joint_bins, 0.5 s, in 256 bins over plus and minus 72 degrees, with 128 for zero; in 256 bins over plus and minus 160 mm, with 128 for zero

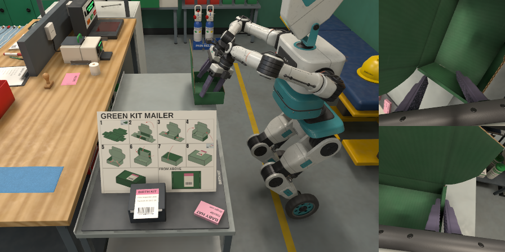R joints 94 61 -86 124 -116 82 67, 512 -261 850, 55 -5 -83, -7 -100 1, 9. L joints 114 2 -105 90 -92 78 24, 511 -40 856, 45 6 -89, -79 -44 -43, 75. Torso joints 198. Base. Camera 806 1208 1691, -12 -77 -63, -99 16 0

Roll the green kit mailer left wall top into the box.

128 128 128 128 128 128 128 0 127 127 128 124 130 129 117 150 128 128 128 128
